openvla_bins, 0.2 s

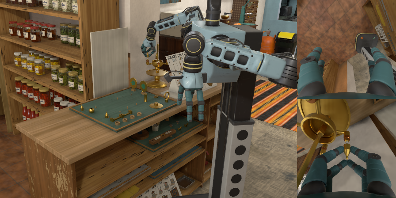R -8 -322 2202, -16 63 76, -95 10 -28, 11, tips 19 -12 131, 19 15 131, -19 7 128, -19 -5 128. L 137 33 1042, -1 93 37, -16 -37 92, 112, tips 19 66 131, 19 -66 131, -19 -66 131, -19 66 131. Base. Camera 751, 1 -93 -37

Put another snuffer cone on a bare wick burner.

128 131 129 128 128 129 0 128 128 128 128 128 128 128 128 128 128 128 128 128 128 128 128 128 128 255 128 128 128 128 128 128 128 128 128 128 128 128 128 128 128
